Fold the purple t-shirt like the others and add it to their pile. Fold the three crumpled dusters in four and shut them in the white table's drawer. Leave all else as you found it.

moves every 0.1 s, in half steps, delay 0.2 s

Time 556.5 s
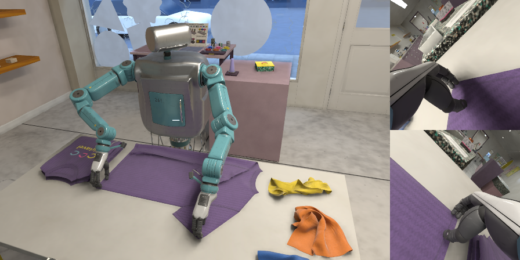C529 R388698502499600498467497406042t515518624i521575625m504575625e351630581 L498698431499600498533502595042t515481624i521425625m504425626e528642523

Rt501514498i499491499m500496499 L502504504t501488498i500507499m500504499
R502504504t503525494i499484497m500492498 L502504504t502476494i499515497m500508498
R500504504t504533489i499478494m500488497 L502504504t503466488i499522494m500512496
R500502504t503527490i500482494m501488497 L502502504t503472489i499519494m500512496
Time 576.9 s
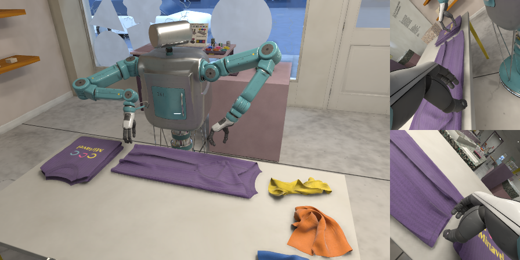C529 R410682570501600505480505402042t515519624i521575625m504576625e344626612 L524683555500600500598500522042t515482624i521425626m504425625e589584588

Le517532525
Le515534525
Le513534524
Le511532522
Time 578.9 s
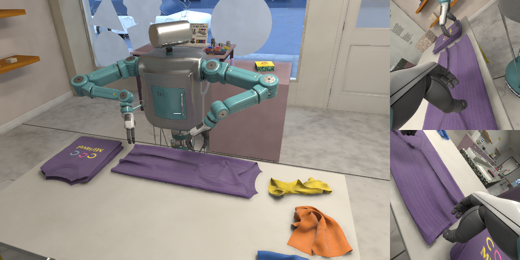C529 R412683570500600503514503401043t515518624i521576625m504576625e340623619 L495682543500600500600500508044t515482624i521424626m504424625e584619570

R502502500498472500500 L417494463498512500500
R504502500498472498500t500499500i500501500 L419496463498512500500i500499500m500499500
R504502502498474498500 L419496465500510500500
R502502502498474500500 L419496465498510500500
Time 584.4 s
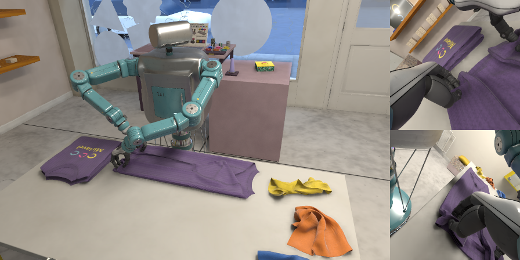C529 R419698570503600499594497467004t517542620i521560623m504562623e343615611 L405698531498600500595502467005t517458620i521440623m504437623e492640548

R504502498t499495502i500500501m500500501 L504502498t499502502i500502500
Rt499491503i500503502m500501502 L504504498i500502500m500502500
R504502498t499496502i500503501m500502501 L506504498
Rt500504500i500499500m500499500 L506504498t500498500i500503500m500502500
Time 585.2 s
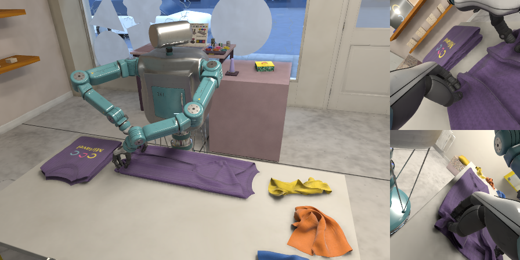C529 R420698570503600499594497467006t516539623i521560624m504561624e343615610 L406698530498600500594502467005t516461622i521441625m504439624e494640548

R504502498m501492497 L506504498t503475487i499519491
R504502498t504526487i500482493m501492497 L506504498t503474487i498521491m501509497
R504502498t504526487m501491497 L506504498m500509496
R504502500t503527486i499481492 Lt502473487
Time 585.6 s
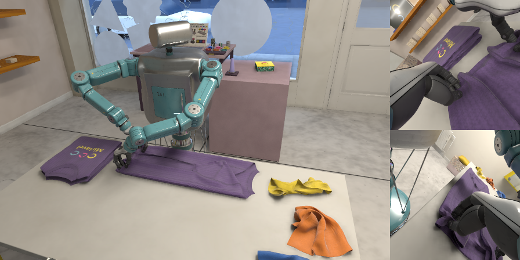C529 R421698569503600499594497467002t515541622i521559624m504559623e344615609 L407698530498600500594502467002t516459622i521442625m505442624e494640547

Rt503528486m500490496 L504506498t502471485m500510495
R502504500 Li491516493m500511495
hold
Ri496481492 L502504498500500500500t504470485
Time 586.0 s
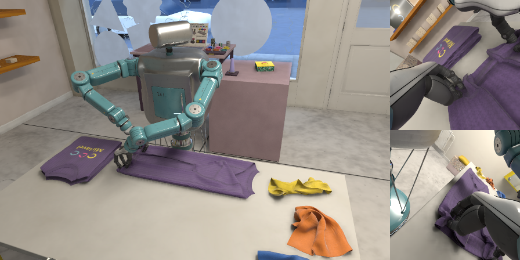C529 R422698569503600499594497467002t517541623i524558624m505558624e344615608 L408698530498600500594502467000t515459623i529447624m504442624e495640547

hold
Rt502529485m500490495
Rm500489495 Li491516492m501511495
hold
Lt505470485i493519491
Rt502530485 Li500521490
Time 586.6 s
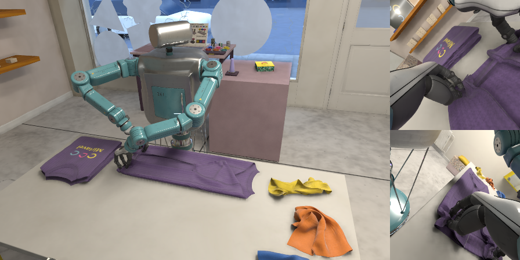C529 R422698569503600499594497467002t518540623i526557624m504558624e344615608 L408698530498600501594502467000t514459623i526446624m504443624e495640547

hold
Lm500511495
R500504502
R500502502 L502504500i499521490m500512495
R502494502500498502500 L502498500
R504488500 L504490498500500498500
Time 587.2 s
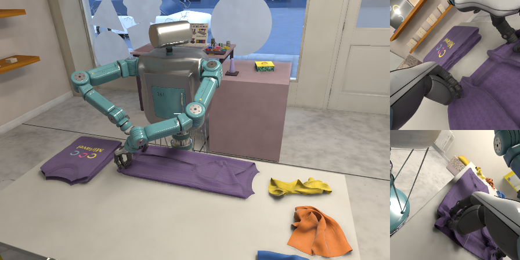C529 R422698569503600499594497467002t518540623i526557625m504558624e344615608 L408698530498600500594502467000t511459623i520445625m504443625e495640547

R506484500502500502500 L504486498t508469484
R506482500502500502500 L502482498498500498500i499521489
R506480500500500502500t502531484 L502480498
R508478500500500502500 L506476498500500498500
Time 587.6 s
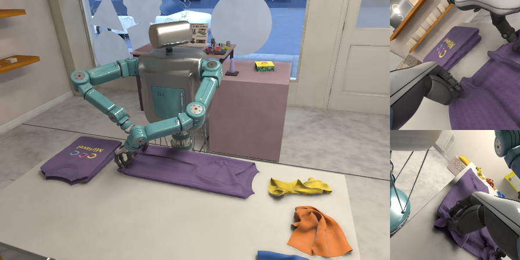C529 R422696569501600500594499467001t517540623i526556624m504557624e344613608 L409696530499600500595501467000t511459623i521446625m503444625e496639546

R510472496e504476492 L510472496
R514468494m500489495 L512466494
R514464496i493482492 L514464494
R514464496 L514464496
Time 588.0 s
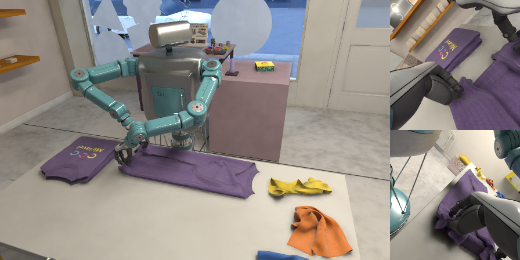C529 R424690569500600499594500467001t517541623i526556624m504557624e345609606 L411690529500600500595500468000t511459623i521446625m503444625e499636544

R516462495i496481491 L514462494
R518462495i502479491m502491496 L516462495
R516462495 L518464495
R518464493 L518464495
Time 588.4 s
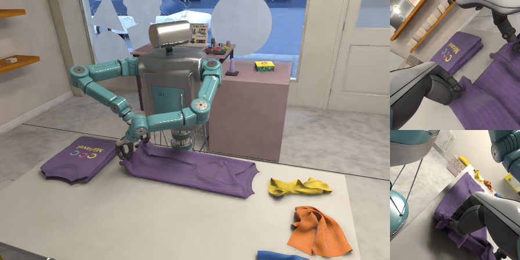C529 R427683568500600500594500467000t513541623i516557624m503555624e346606605 L413683528500600500595500468000t511459623i521446625m503444625e502633542

R522464493t503531484m500490496 L522464491
R524466491t503532484 L524464491
R526466491i494484492 L526464491
R526466491m501489495e519474483 L526466491
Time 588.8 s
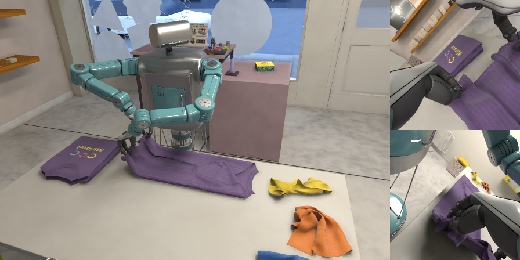C529 R432674566500600500595500467000t514541623i526553624m504556624e349601602 L418674526500600500595500468000t511459623i521446625m503444625e507629539

R528464491 L528466491
R528464489t506530484 L528466489
R528466491 L526464489
R528466491 L526466491
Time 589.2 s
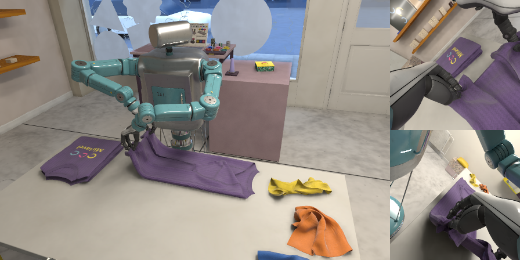C529 R438667564500600500595500467000t514543623i526552624m505557625e353596599 L424667524500600500595500468000t511459623i521446625m503444625e513626538

R526466491 L528466491
R522470493 L524470491
R512484496 L512484496
hold
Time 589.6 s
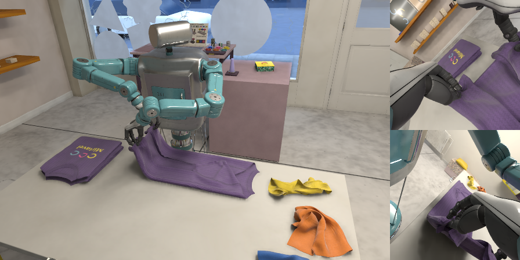C529 R443660562500600500595500467000t514543623i526552624m505557625e356594596 L429660523500600500595500468000t511459623i521446625m503444625e516623537

hold
hold
hold
hold
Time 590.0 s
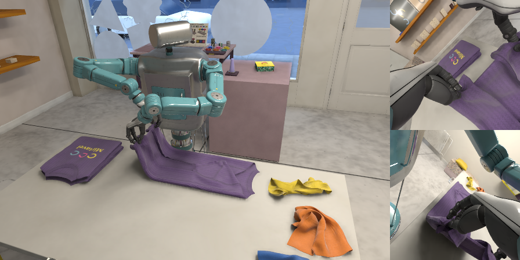C529 R445658562500600500594500467000t514543623i526552624m505557625e357593596 L431658522500600500595500468000t511459623i521446625m503444625e518623537

R500500500
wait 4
B500502500
B500509500
L502500498 B500520500
B500532500
Rm500488494 B500543500
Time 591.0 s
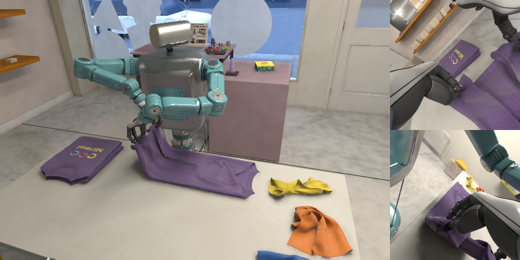C529 R448658560501600500594499467000t514543623i526552624m505557625e361593594 L434658521500600500595500467000t511459623i521446625m503444625e521623535

B500552500
B500558500
B500561500
B500562500
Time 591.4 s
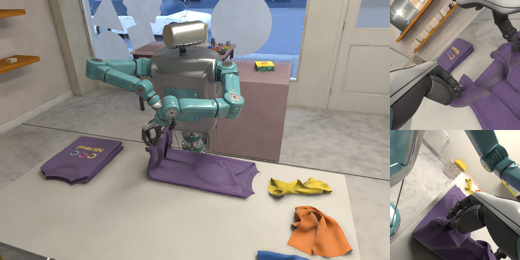C529 R469658553500600500594499467000t513543623i526552624m504556625e382593587 L456658513500600500595500467000t511459623i521446625m503444625e543623528

B500561500
B500558500
B500553500
B500546500
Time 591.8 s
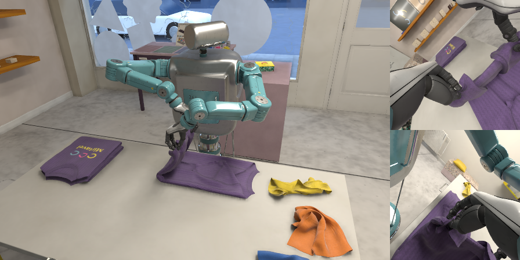C529 R496658544500600500595500467000t513543623i526552624m504556625e408593578 L482658504500600500595500467000t511459623i521446625m503444625e569623519

B500536500
B500525500
B500513500
hold
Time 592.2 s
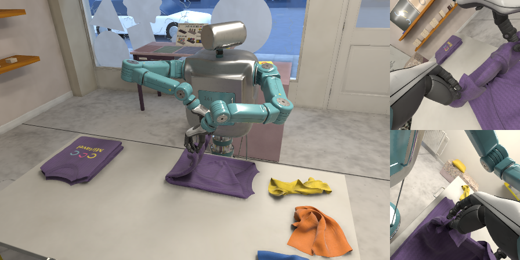C529 R511658539500600500595500467000t513543623i526552624m504556625e422593573 L497658499499600500595501468000t511459623i521446625m503444625e582623514

hold
hold
hold
hold
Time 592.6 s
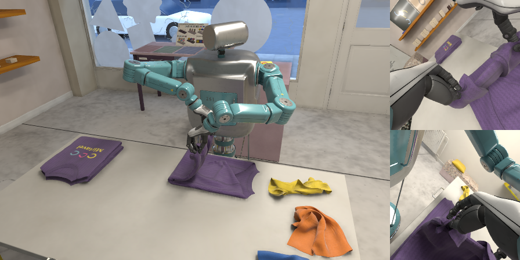C529 R512658538500600500594500467000t513543623i526552624m504556625e425593572 L498658499500600500595500467000t511459623i521446625m503444625e585623513

hold
hold
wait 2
R514510494 L514510494
R528520489 L528520489
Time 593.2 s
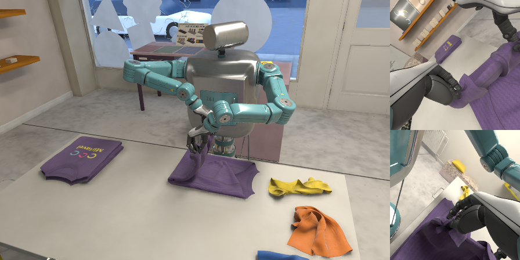C529 R512658538500600500595500467000t513543623i526552624m504556625e425593572 L499658499500600500595500467000t511459623i521446625m503444625e585623513

R537524485 L537524485
R537522485 L537522485
R534522487 L534522487
R534522487 L532524487
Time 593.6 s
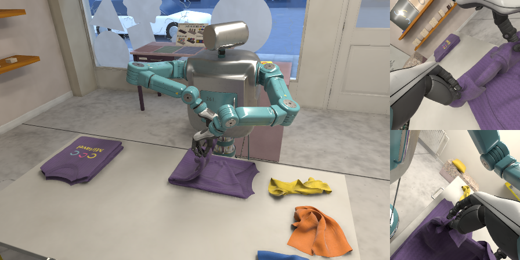C529 R518662536500600500595500467000t513543623i526552624m504556625e429594568 L504662496500600500595500467000t511459623i521446625m503444625e590624514

R535524485500502500500 L535524485
R535526485e537510477 L535524485
R532528487e535512479 L534528487500502498500
R532530487e537518479 L532530487
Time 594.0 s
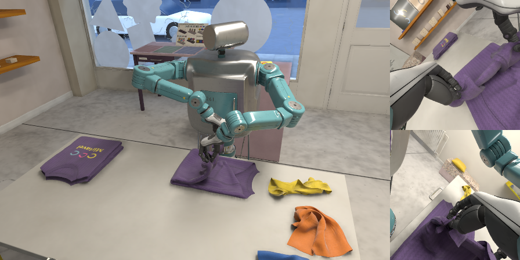C529 R526667533500600500594500467000t513543623i526552624m504556625e436597562 L512667493500600500595500468000t511459623i521446625m503444625e595627515

R532534487e535522481 L532534487
R532534487 L533534485
R532534489 L532534487
R532534487 L530534489
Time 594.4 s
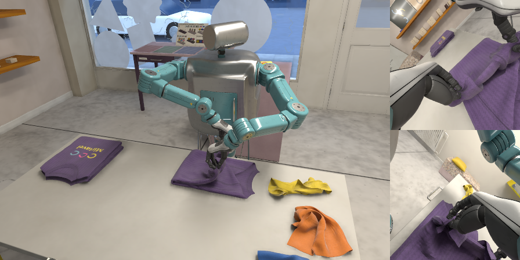C529 R534675530500600500594500467000t513543623i526552624m504556625e446602557 L520675490500600500594500467000t511459623i521446625m503444625e601630516

R530534489 L530534487
R528530489 L530532489
R524526491 L524526491
R520522493 L520522493
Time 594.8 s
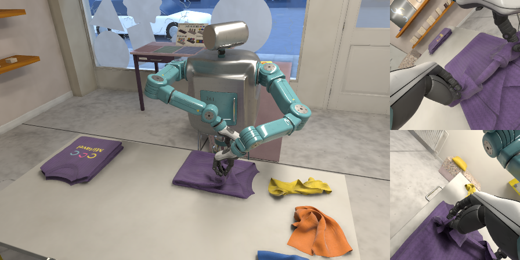C529 R539681527500600500594500467000t513543623i526552624m504556625e451607555 L526681488500600500594500467000t511459623i521446625m503444625e604632518

R516520495 L516520495
R514518494 L516516495
R514516496 L514516494
R514516494 L514516494
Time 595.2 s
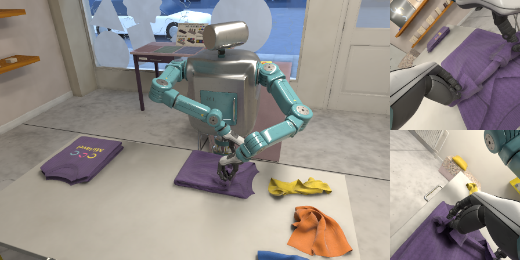C529 R544687526500600500594500467000t513543623i526552624m504556625e457612553 L530686486500600500594500467000t511459623i521446625m503444625e607635519

R514516494e512526498 L514518494
R514514496e510530500 L514516494
R508510498 L508510496
R504502498
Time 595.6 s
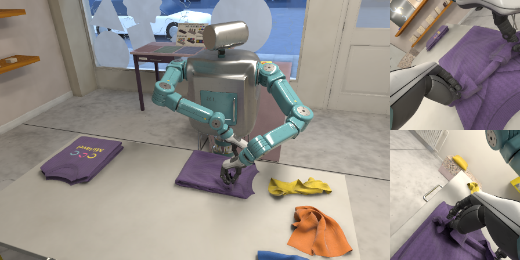C529 R547690525500600500594500467000t513543623i526552624m504556625e460616553 L533690485500600500594500467000t511459623i521446625m503444625e608636520

hold
R500500500
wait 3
L500498502
hold
hold
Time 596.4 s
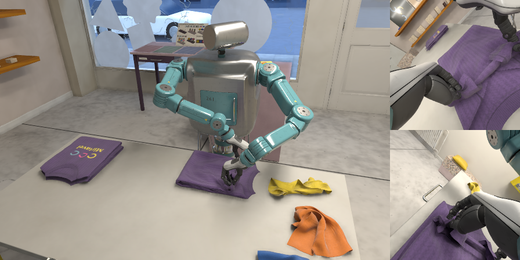C529 R547690525500600500594500467000t513543623i526552624m504556625e460617553 L533690485500600500594500467000t511459623i521446625m503444625e608636520

hold
R502502500500500498500t506527486i494486493m501489495 L502504498498498498500t507471486i499519491m502510495
R502504498498500494500t504514494i494494497m501494497e490520504 L502506498498498496500t506484494i500510496m501505498
R502506498498500494500t502497500i495503500m500501499e488524506 L502506498498500494500t504501500i500499500m501499500
R502506500498500494500t502493501i496506501m500502500 L502504500498502492500t503505501i500496500m500498500
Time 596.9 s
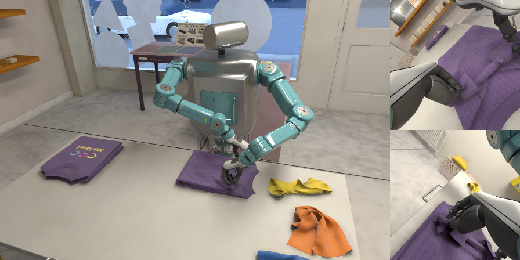C529 R548691524501600500594499467000t513543623i527551624m504557625e460619553 L534691485501600499595499467000t512459623i521446625m504444625e608636520

R504504500498498494500t503488501i498509501m500505500 L504502500498500494500t503510501i499492500m500494500
R504502498498498494500t503491501i498507501m500503500 L504502498498500496500t502507501i500495500m500497500
R504500496498498494500t501490501i499508501m500506500 L506500496498500496500t501508500i500493500m500493500
R504500498498498494500t500496500i500503500m500503500 L504500498498500496500t500502500i500498500m500498500
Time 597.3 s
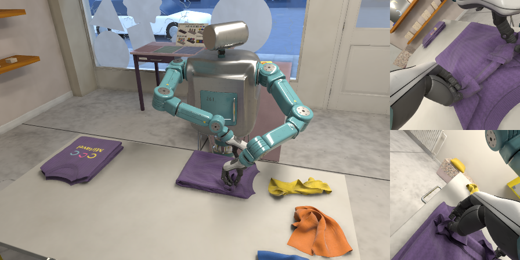C529 R549692524506600498594494468011t515534624i521560625m504560625e458622554 L535692485506600498594494467011t515466624i521440625m504440625e607635519

R506500498498498494500t500496500i501504500m500505500 L506500498498500496500t500505500i500494500m500494500
R506500498498498494500t500499500i500502500m500503500 L506500498498500494500t500502500i500497500m500498500
R506500498498498496500t500495500i500505500m500505500 L506500498t500506500i500494500m500494500
R504502498498498496500t500497500i500502500m500503500 L504500500498500496500t500502500i500498500m500498500
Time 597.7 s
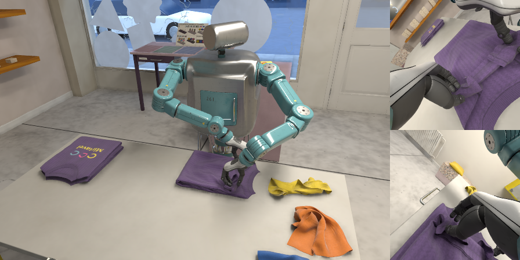C529 R550692524510599497594489469022t515528624i521565625m504565625e458623555 L536692484509600497594490467021t515471624i521435625m504435625e607634519

R506502498498498494500t500494500i500505500m500505500 L506500498498500496500t500506500i500494500m500494500
R508500496498500494500t500498500i500502500m500502500 L508500496498500496500t500503500i500498500m500498500
R514500494498498496500t500496500i500504500m500504500 L514502494t500505500i500496500m500496500
R520502495498496498500 L520502493500500498500t500503500
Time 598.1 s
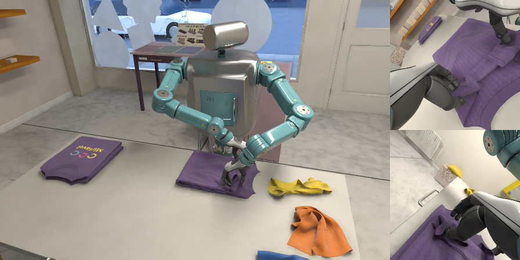C529 R551692523514599496594486470030t515524624i521569625m504569625e457624555 L537692484512599496594487467029t515475624i521431625m504431625e608634519

R524502495500494500500t500497500i500503500m500503500e520518501 L522502493i500497500m500497500
R524502493500496500500t500498500i500502500e522524503 L522502491t500502500m500498500
R524502493500496500500e522522503 L524502491
R524502491500496498500t500498500i500501500m500501500e524520503 L524502491500500498500t500502500i500499500m500499500
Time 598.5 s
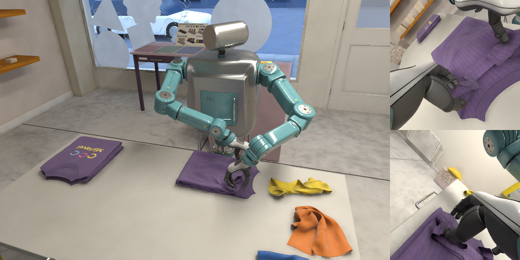C529 R556692522516599496595484473038t515521624i521573625m504573625e462628555 L541692482513599495594486468038t515479624i521427625m504427625e610634519

R526502493500494498500i500501500e524520503 L524502491m500499500
R524502493i500501500m500502500e526520503 L524502491t500502500i500498500m500498500
R524502491498496500500i500501500e526520503 L524502491
R524502491498496500500t500499500i500502500e528518505 L524502491
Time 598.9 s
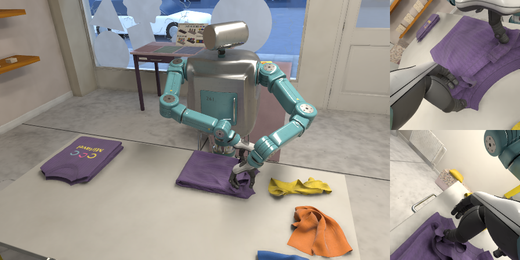C529 R561692520516599497596483477041t515519624i521575625m504575625e467633555 L547692480514599495593485467041t515481624i521426625m504425625e612633520

R522498493500496498500m500501500e526516505 L522498491t500501500
R518494497500496500500t500498500i500502500m500502500e520512503 L518494491t500502500i500499500m500499500
R510484500500502504500e508504500 L512484492500500502500
R502474502502508506500t500497500i500502500m500502500e500496498 L506474492500500504500t500502500i500498500m500498500
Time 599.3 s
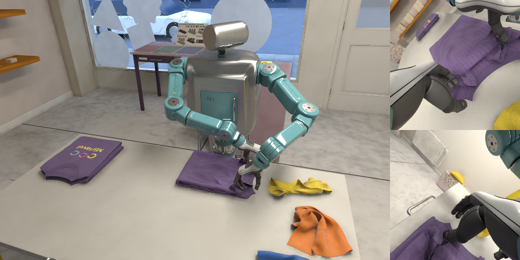C529 R566692519517598497596483479043t515518624i521576625m504576625e472636556 L552692478514599495593485467043t515482624i521424625m504424625e614633520

R496466506502512508500e494492498 L502466494502500506500
R492464508502514510500i500502500m500502500e492492498 L500464494504500508500t500502500i500498500m500498500
R492462508502514510500m500501500 L500462494504500508500
R494464508502512508500 L498464494502500506500
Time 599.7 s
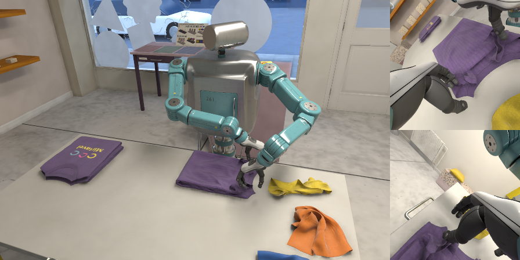C529 R566688519513599497596487475048t515516624i521578625m504578625e472635556 L553687477511599496594488467047t515484624i521422625m504422625e615631520

R496478506 L498478496m500499500
R498492502502502502500
hold
hold
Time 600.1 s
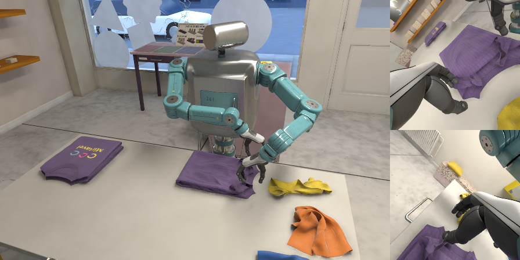C529 R564681521507600497594492467049t515515624i521579625m504579625e471632555 L552681476507600497594492467049t515485624i521421625m504421625e616629520

B500500499
B499503493
L500500500 B497508480
B495514466
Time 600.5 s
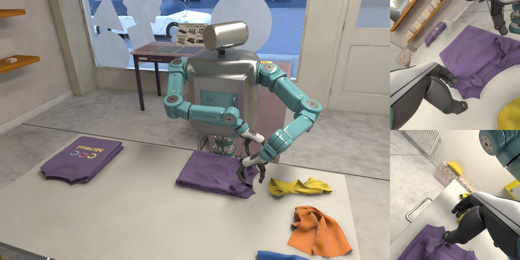C529 R564681521507600498594493467049t515515624i521579625m504579625e471631555 L552681476507600497594492467050t515485624i521421625m504421625e615629520

B494519453
B493523443
B493526436
B492528431
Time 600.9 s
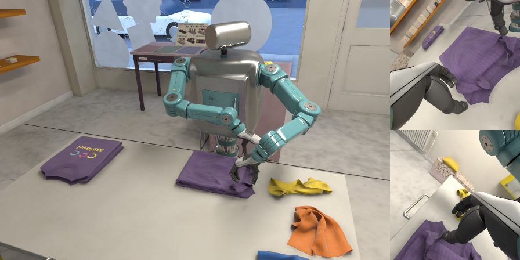C529 R559681518506600497589493456049t515515624i521579625m504579625e470631565 L541681475507600496589492456050t515485624i521421625m504421625e608629509

B492529429
B492528431
B493526436
B493524443
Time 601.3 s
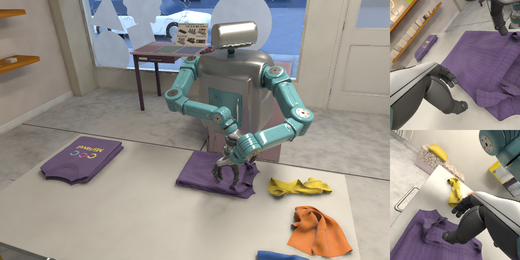C529 R550681515506600496579493440049t515515624i521579625m504579625e471631576 L525681476506600495580492440050t515485624i521421625m504421625e598629498

B494520452
B496514464
B497509477
hold
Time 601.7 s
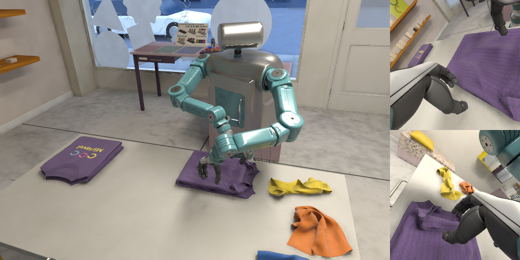C529 R541681514505600495566493425049t515515624i521579625m504579625e475631589 L508681480505600494566492426050t515485624i521421625m504421625e584629487

hold
hold
hold
hold
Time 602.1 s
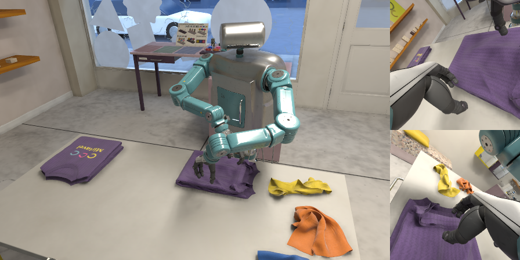C529 R539681514505600495564493424049t515515624i521579625m504579625e476631590 L506681481505600494564492424050t515485624i521421625m504421625e582629487

hold
L498500500
L492500504502502504500
L484498511504504512500
L471496519503504520500
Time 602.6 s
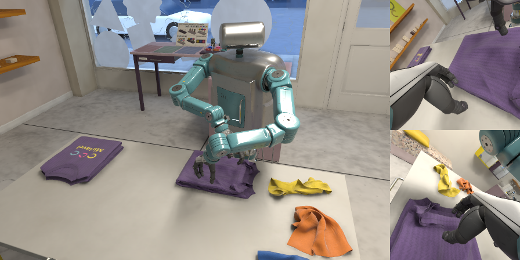C529 R539681514505600495564493424049t515515624i521579625m504579625e476631590 L506681481505600494565492424050t515485624i521421625m504421625e582629487

L459492523505504528500e504508502
L447486530507506536500e502508502
L439480532508506544500e502514504
L431474534508502550500e504520506
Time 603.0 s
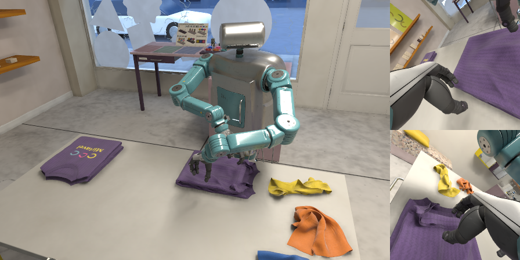C529 R539681514505600495564493424049t515515624i521579625m504579625e476631590 L499680485491600497562504422050t515485624i521421625m504420625e583631487

L427464531508496554500e506522506
L427456527508492558500e508524508
L429448518508484560500e508528510
L434444504506476560500e510530510
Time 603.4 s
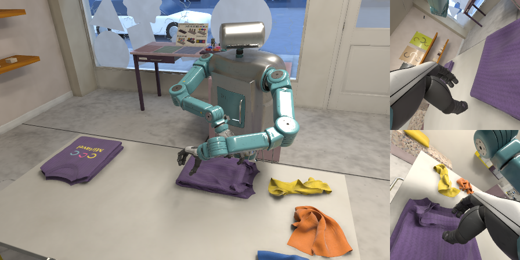C529 R539681514505600495564493424049t515515624i521579625m504579625e476631590 L481672493452588504554533423050t515485624i521421625m504420625e583635489

L442444488504466556500e510530512
L453450470504458548500e512532514
L468462455505450540500e512534514
L482484441503444528500e513536516
